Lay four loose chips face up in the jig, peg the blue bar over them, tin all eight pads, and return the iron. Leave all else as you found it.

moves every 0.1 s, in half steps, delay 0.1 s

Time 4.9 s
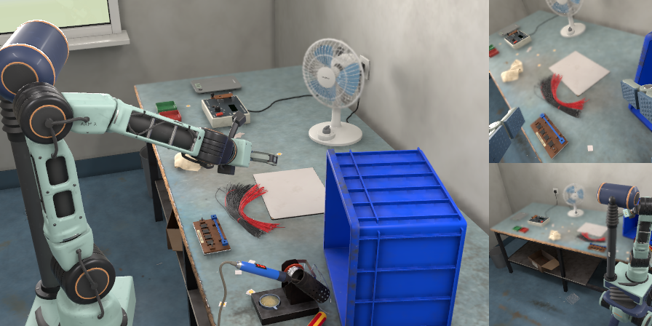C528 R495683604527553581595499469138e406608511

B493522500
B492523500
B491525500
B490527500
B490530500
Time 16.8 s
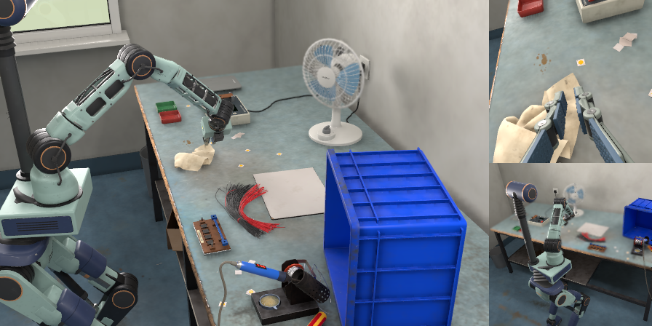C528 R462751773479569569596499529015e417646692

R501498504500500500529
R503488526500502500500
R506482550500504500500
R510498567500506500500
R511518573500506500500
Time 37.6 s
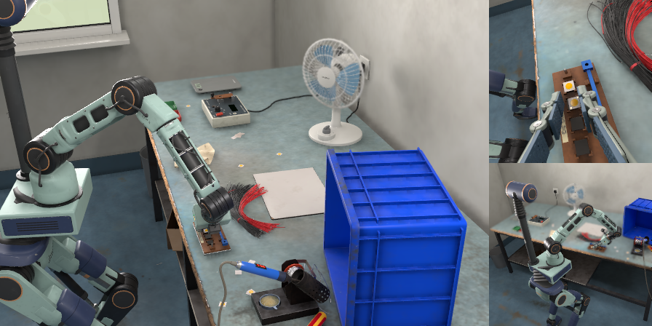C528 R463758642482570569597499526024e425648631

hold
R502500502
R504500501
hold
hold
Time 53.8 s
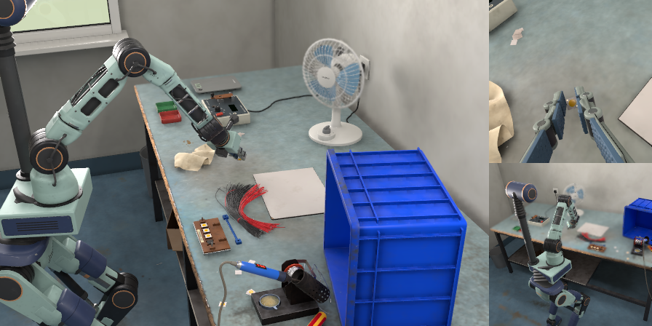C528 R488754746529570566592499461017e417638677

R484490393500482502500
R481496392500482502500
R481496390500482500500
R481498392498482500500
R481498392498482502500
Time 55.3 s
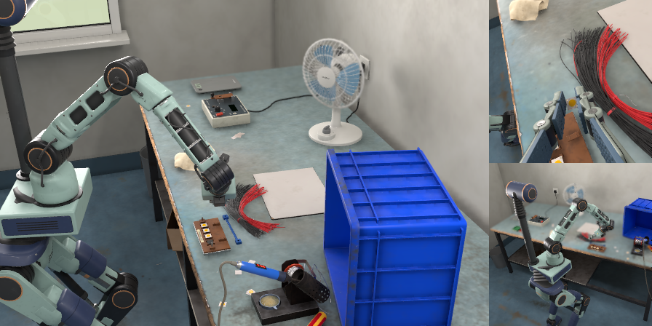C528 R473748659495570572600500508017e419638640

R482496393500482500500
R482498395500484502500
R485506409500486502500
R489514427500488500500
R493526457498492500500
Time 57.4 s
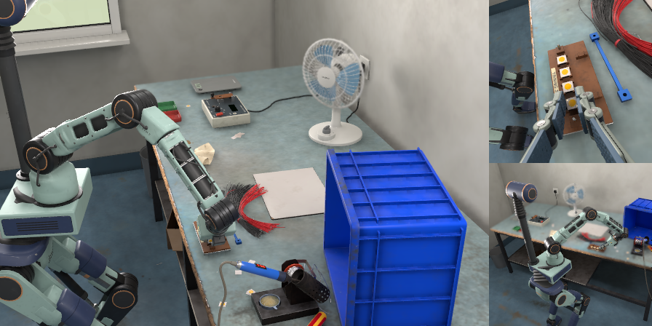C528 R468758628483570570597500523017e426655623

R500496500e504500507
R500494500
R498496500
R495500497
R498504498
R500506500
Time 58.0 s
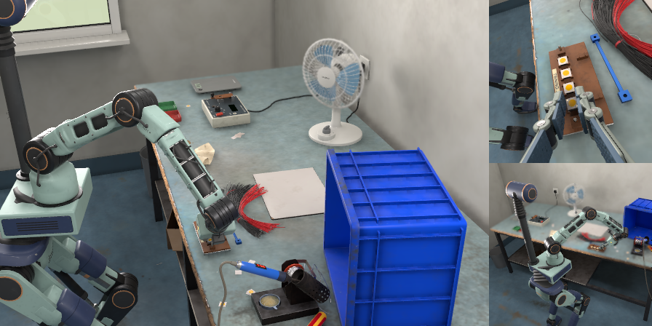C528 R467757628483570570597500523017e426654624

hold
hold
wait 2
R500500498500500500510
R500500498500500500507
R500500500
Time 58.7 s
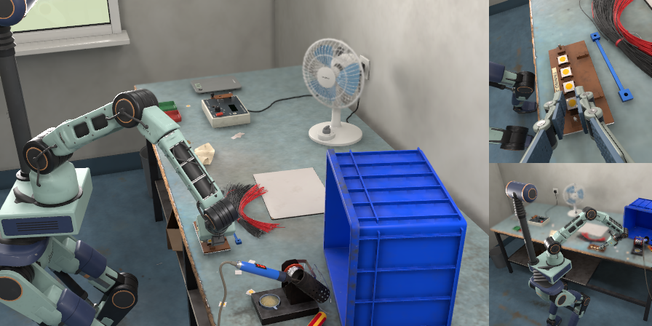C528 R467758628483570570597500523017e426655624

hold
hold
hold
R500488500
R500474502
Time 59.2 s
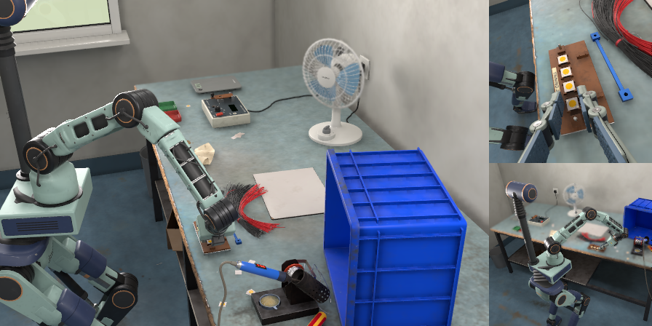C528 R467758628483570570597500523024e426655624

R509470512
R520474528496498499492
R535486552494496499500
R545500570491494498500
R550508573491494498500
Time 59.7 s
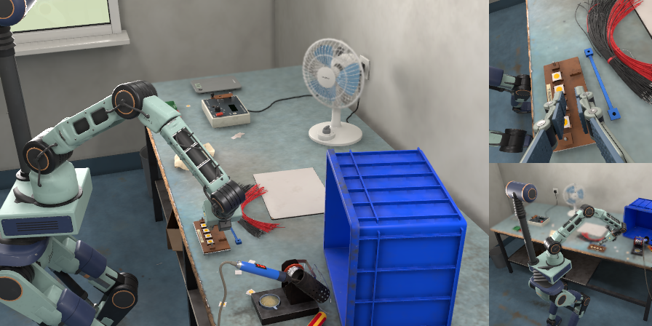C528 R474752638482573566597500526016e426651631

R547506570491496498500
R535506550493498497500
R521504532498498498500
R511502514
R505500505500500498500
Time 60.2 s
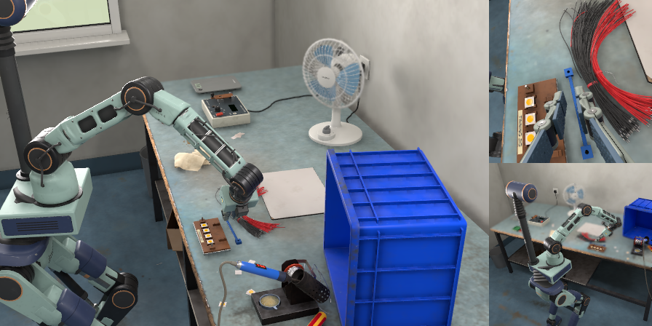C528 R483754650481576562596500529016e429652638

R500500500
R498500500500500500500
R500504498
R500520498
R500536498
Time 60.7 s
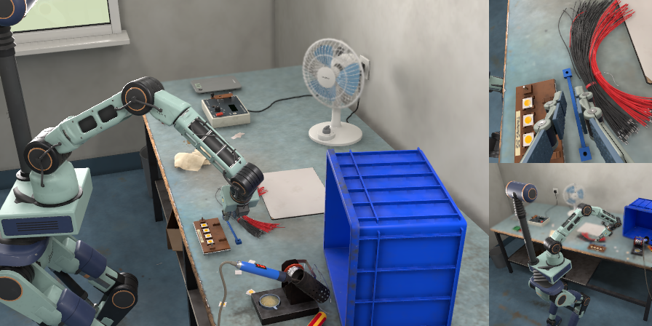C528 R483755650481577562596500529016e429652638

R500540498
R502534500
R502522500
R500514500
hold
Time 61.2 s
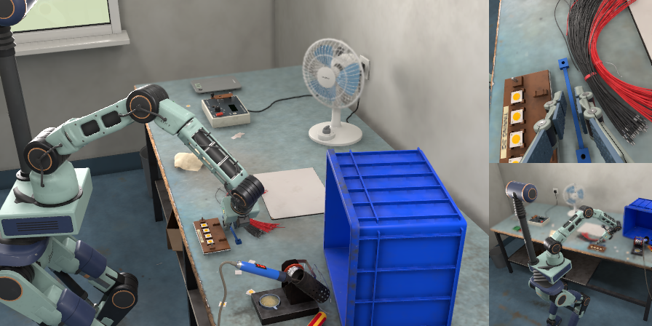C528 R483763649481576562596500529016e432657637

hold
R500504500500500500492
R500504500500500500492
R500504500500500500492
R502502502500500500491
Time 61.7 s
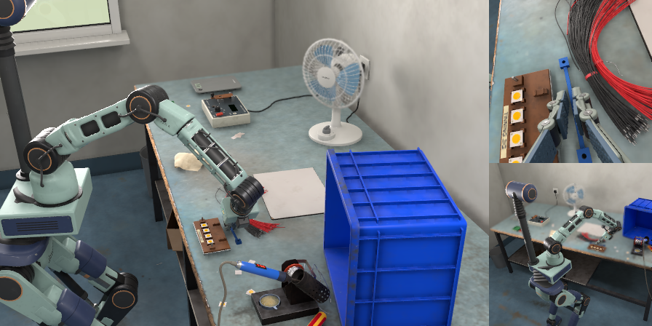C528 R482763649481576562596500529007e432658637

hold
hold
hold
hold
R500494500
R500484500
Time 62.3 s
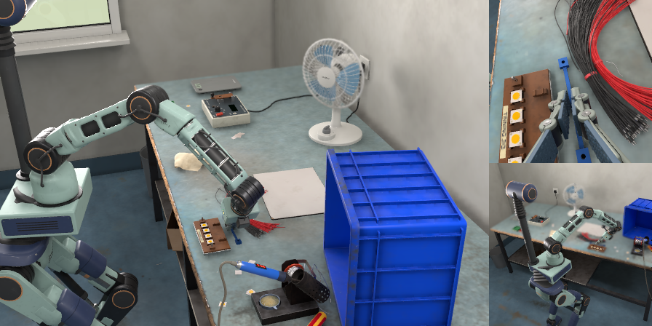C528 R483763649481576562596500529005e432658637

R500464500
R495450497
R470456482500502500500
R442470465500504500500
R430486457500504500500
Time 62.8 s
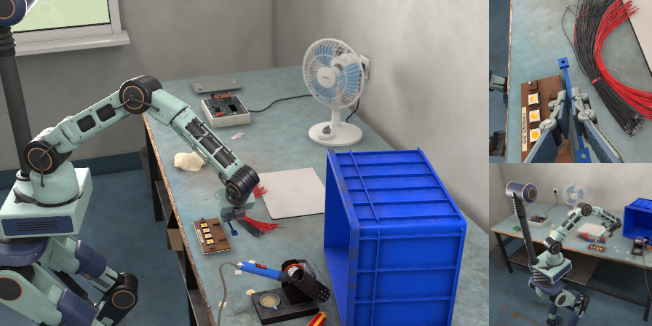C528 R476753646483576562596499527005e426648636

R433498461500504502500
R449504472
R469506480
R486504493498500500500
hold
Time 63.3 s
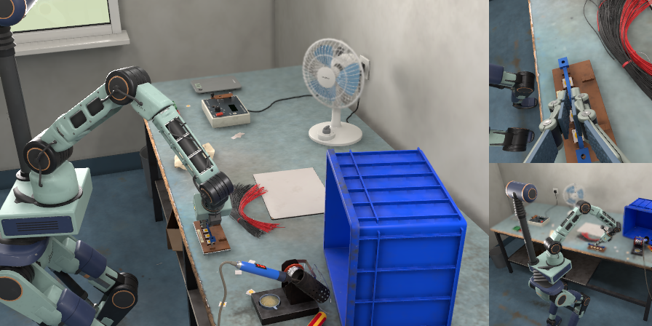C528 R465753639484576563597500525005e421643633

R500500500
hold
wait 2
R500504500502500500500
R500506500502500502500
R502508500502500502500
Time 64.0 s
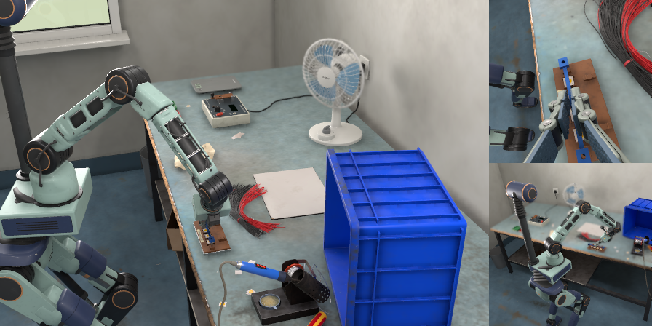C528 R464754639484576562597500525005e421643633

R502508500
R500510500
R498512500
R500512500
R500510500
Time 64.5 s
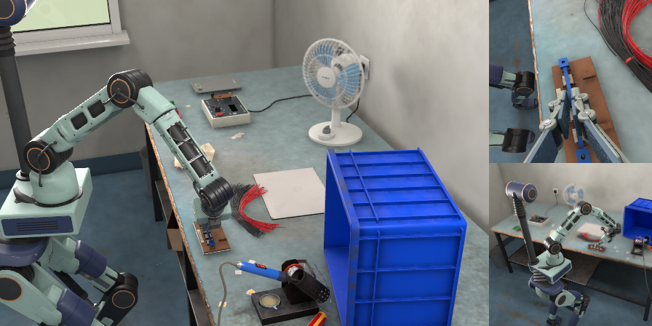C528 R464757639483576563597500525005e423645632

R500508500
R500506500
Re504502507
hold
hold
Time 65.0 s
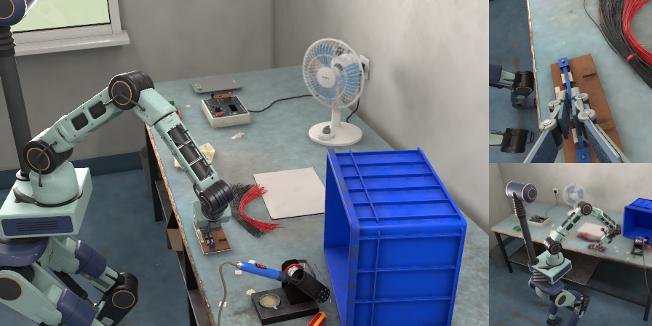C528 R464758639484576563597500525005e423646633

R500504500500500500510
R500504500500500500509
R500502500
hold
R500498500
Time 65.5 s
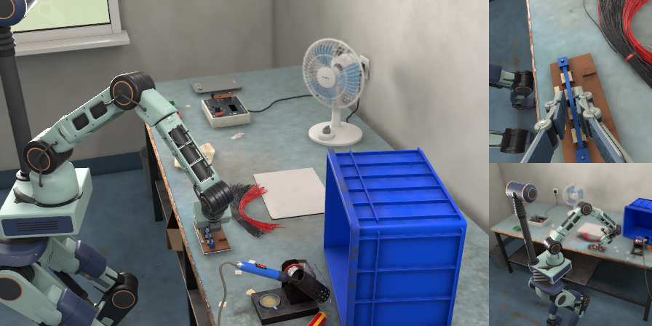C528 R464758639484576563597500525015e424646633

R500488500
R500474498
R501454494500502500500
R503440487500508500540
R511434467498518500500
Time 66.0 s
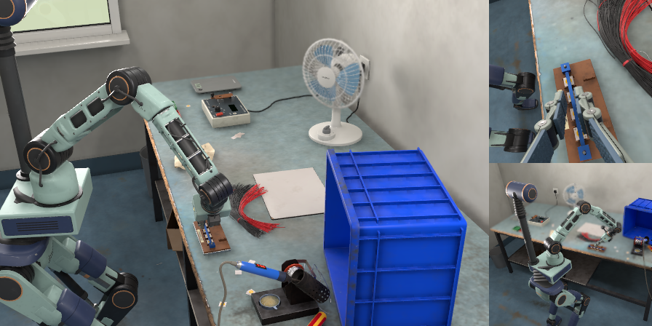C528 R465751638485576564597500523015e421643633

R516436450500528500500
R520444439500534500500
R521450436500536500500
R523456434500536500500
R523456426498536500500
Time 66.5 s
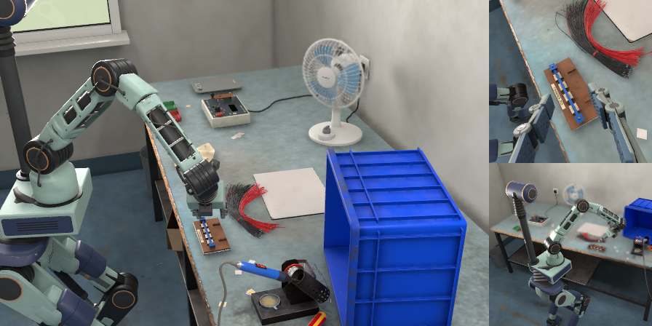C528 R470735623503576564600500495055e414636630

R524458421498536500500
R526458419498536500500
R528458417500536500500
R529460412500536500500
R530462410498536500500
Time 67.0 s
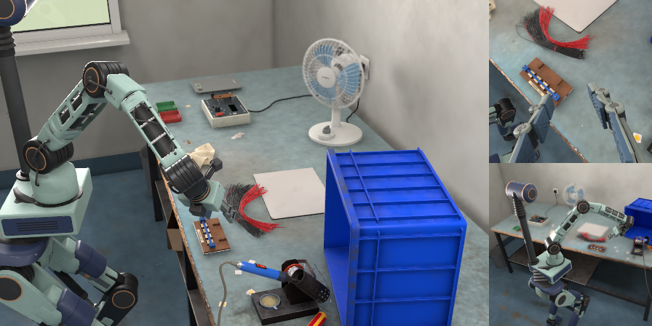C528 R477723599525577558591501459055e409635622

R530464410498536500500
R528466410498536498500
R528468410500538498500
R527472415500538500500
R526476419498536500500
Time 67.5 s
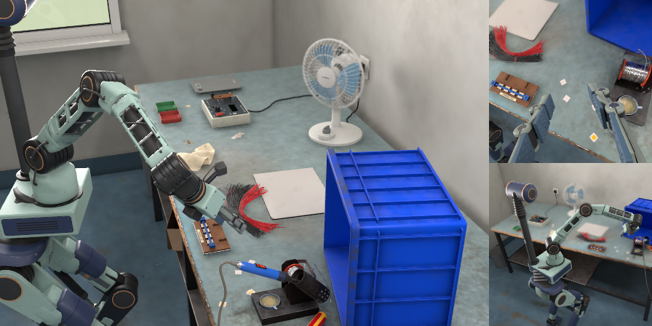C528 R485714574542578546572501431055e409639615

R524480421498536500500
R525482423498538500500
R523486426498538500500e506512491
R524488430498536500500e509516492
R523490436498534498500
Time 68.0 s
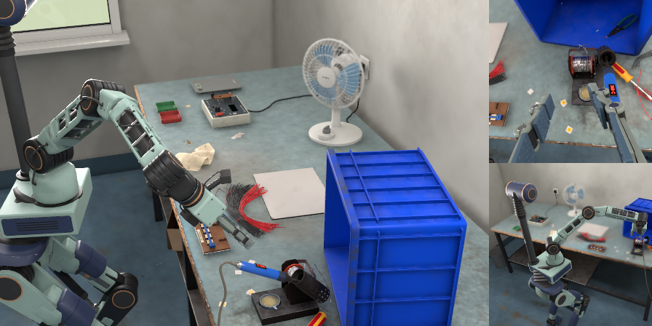C528 R491709556553579530547501412055e409643611

R518492441498532498500
R513494454498526500500
R508498472498518500500
R505500487
R501498496
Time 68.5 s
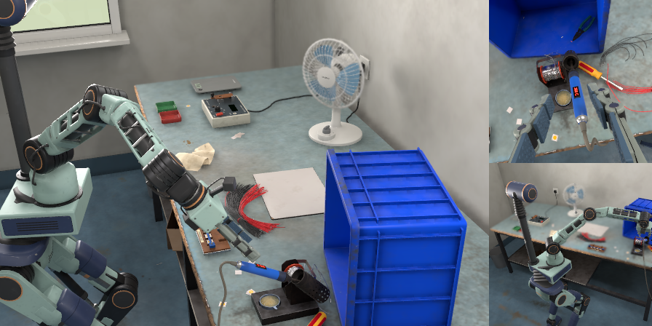C528 R495708544558580516526500403055e410646609

hold
R500500500
R502504500500500500483
R506520499
R510540498
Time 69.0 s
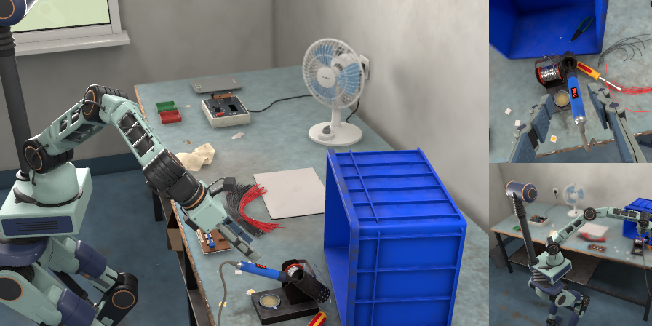C528 R495710543558580516526500403049e411647608

R512552500
R512552500
R510542500500502502500
R510528500
R509520502
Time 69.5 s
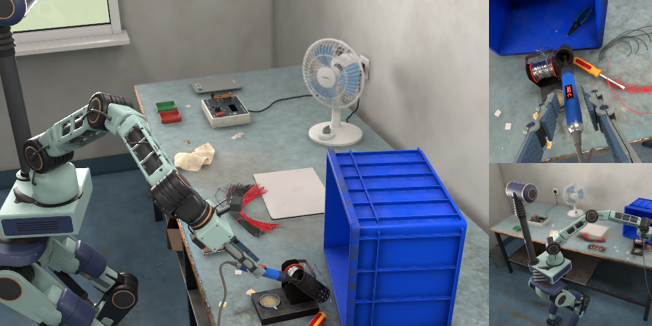C528 R498721543558580516525501403038e414651607

R507516503
R504510501
hold
hold
R500498500500500500462
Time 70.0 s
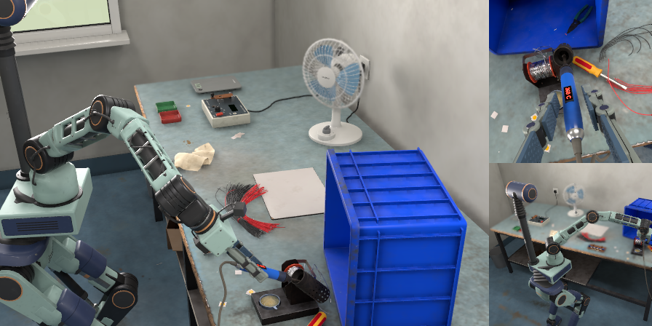C528 R499724543558580515525501403038e414652607

hold
hold
hold
hold
hold
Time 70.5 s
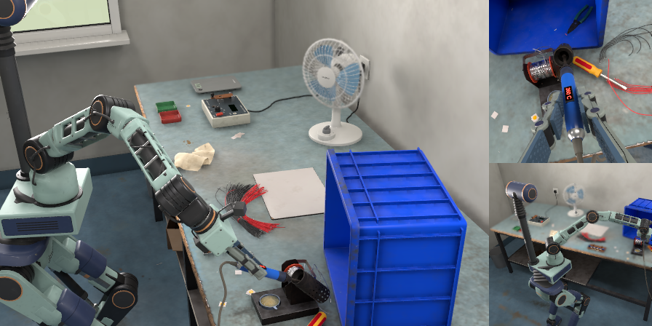C528 R499724543558580515525501403021e414652607

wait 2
R487492497
R472482492
R457472489
R448468486
R436458487
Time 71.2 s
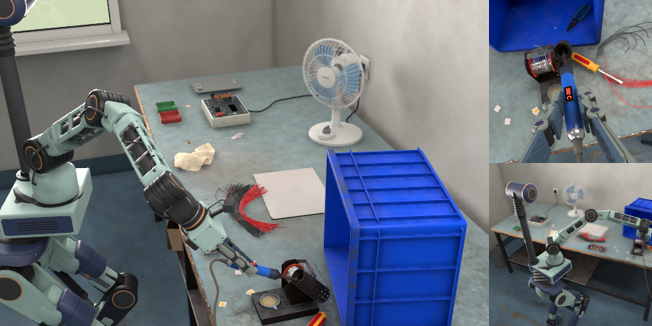C528 R492719542558580515525500403021e412649607

R432456496
R458466531498498502500e484454540
R493482565497498507500
R531488571497500513500
R552486554497500517500
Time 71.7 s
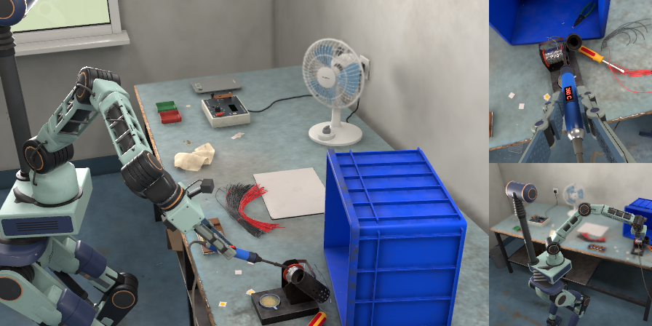C528 R484711551555583514525500403021e407636618

R550490534499500515500
R533494522498500509500
R514496509
R505496503
hold
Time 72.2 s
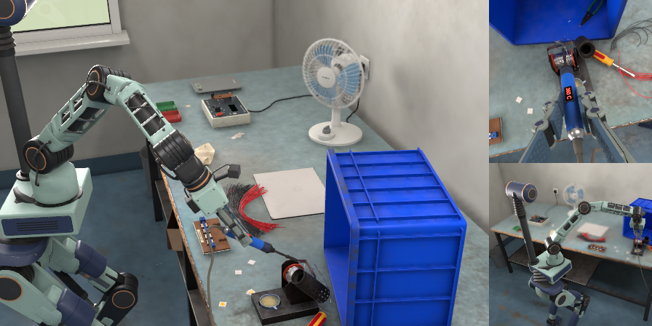C528 R492709556548587512525500403021e411638621

hold
hold
hold
hold
hold
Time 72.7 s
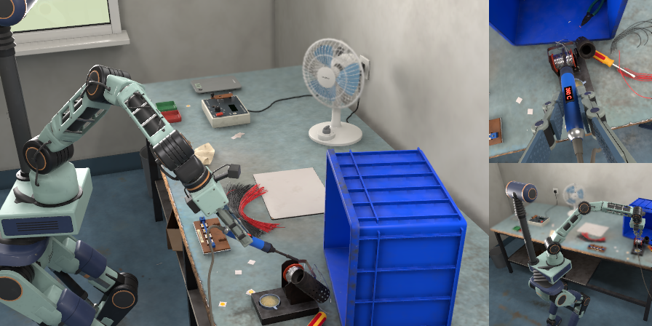C528 R492709556549586513525500403021e411638621

hold
hold
hold
R507504503
R513510505
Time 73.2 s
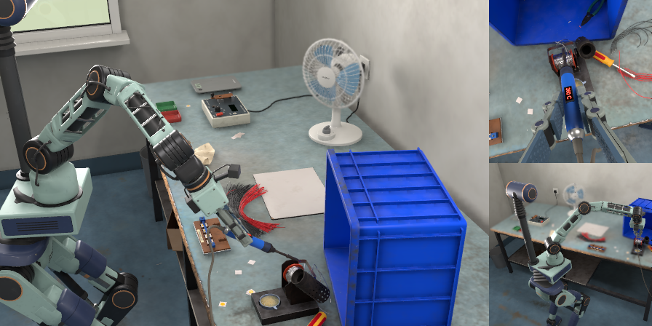C528 R492709556549586513525500403021e411638621

R515512505
R513510503
hold
hold
R500498500
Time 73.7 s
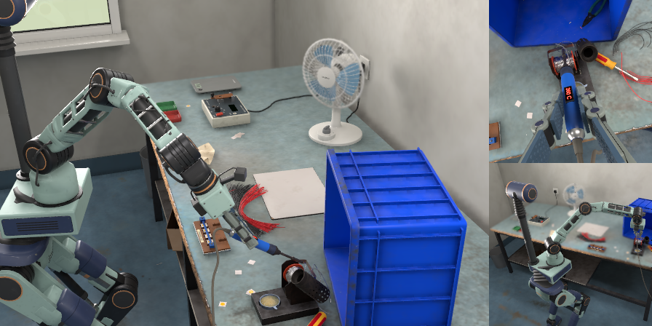C528 R495711557548587513525500403021e413640621

hold
R502500498
hold
hold
hold
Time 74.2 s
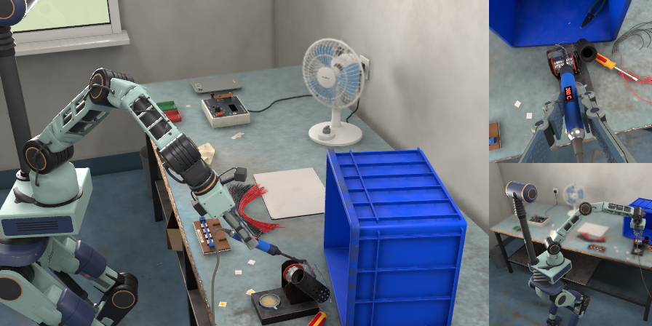C528 R495711557549587513525500403021e413640621

hold
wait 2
R481476496
R463456498498498502500
R451456520491488506500
R457476548486478513500
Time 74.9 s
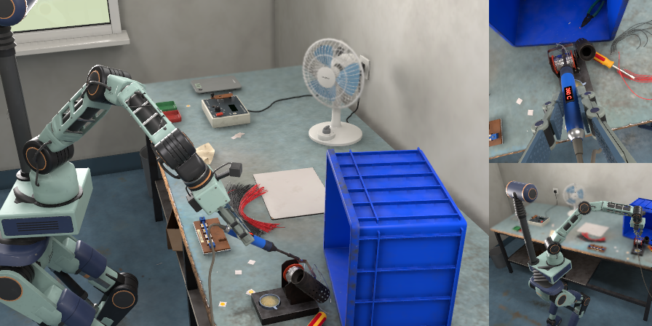C528 R491707556548587512526500403021e411637621

R462486563483474516500
R467490566481472518500
R470494570483470518500
R474496571483470518500
R474496571483472516500
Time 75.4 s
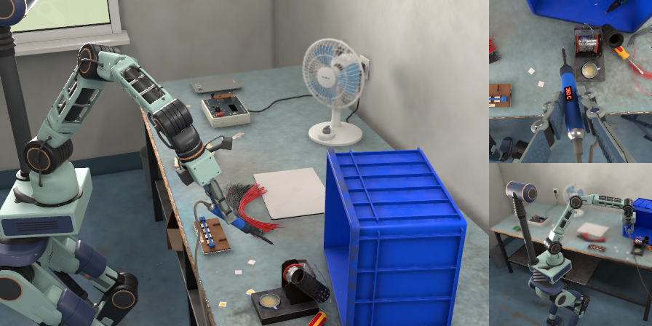C528 R481702574533594508551489415021e403625639

R477494574483472516500
R477496576483470516500
R477496576483470516500
R478498580483472516500
R478498582483474516500
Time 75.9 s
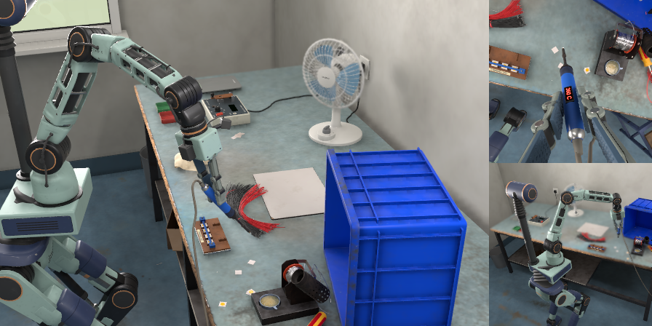C528 R475701592520598500572485432021e396619650

R479500584483472518500
R479502586483472518500
R478504588483472516500
R476504591483472516500
R475506593483472516500
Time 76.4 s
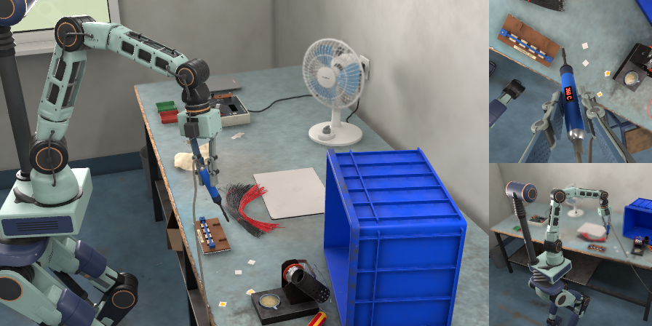C528 R469702615507599486589487456021e385614660

R473508598483472516500
R472510600483472516500
R471514598485474515500
R476526583488480513500e494502532
R480536561490484510500
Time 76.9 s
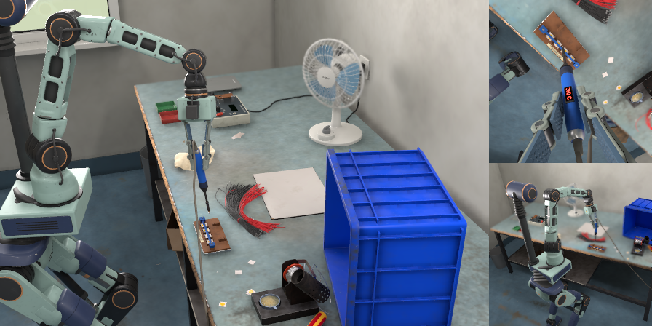C528 R461705644499595470599496484021e378613668

R489540535
R495538513498498502500
R499522504
hold
hold
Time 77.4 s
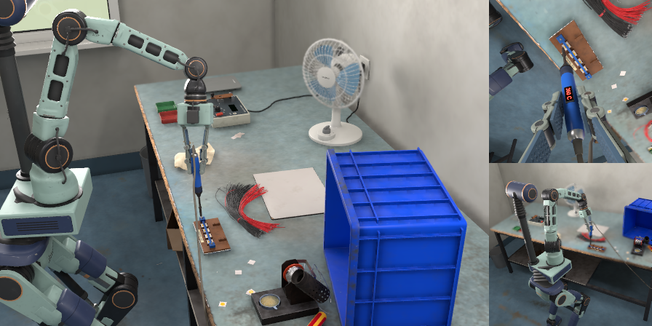C528 R459713650497594466599500490021e380614672

hold
hold
R499506494
R498514490
R498520492
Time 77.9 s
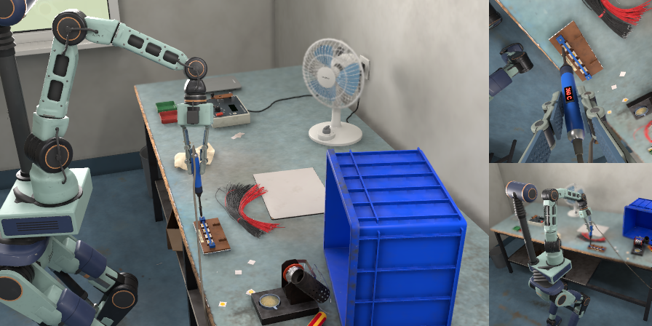C528 R459714649497594466599500490021e380614672

R500520498
R500516502
R500510502
R500504500
hold
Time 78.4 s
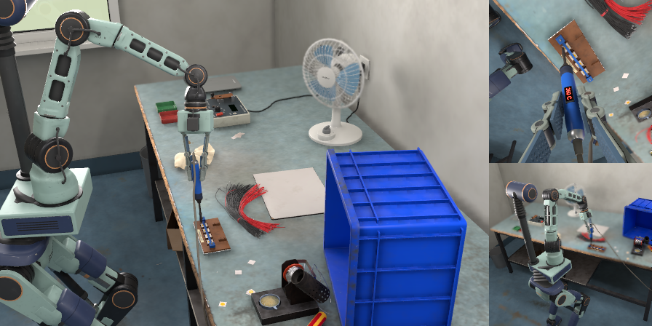C528 R459718649497594466599499490021e382614672

hold
hold
hold
hold
hold
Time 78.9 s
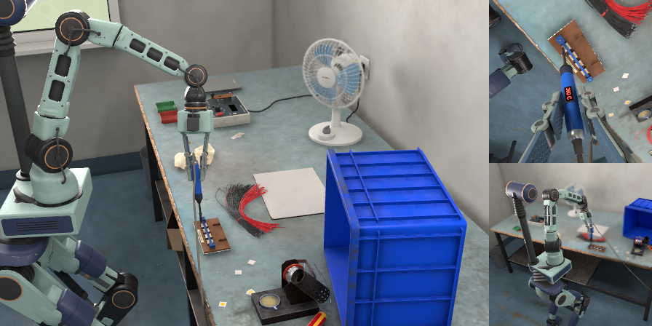C528 R459718649497594466599500490021e382614672

hold
hold
hold
hold
hold
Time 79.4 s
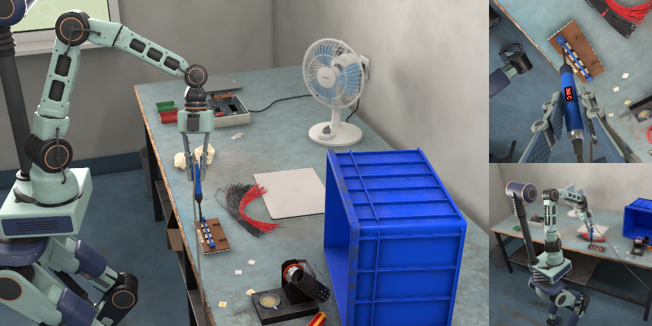C528 R459718649497594466599500490021e382614672

hold
hold
hold
hold
hold
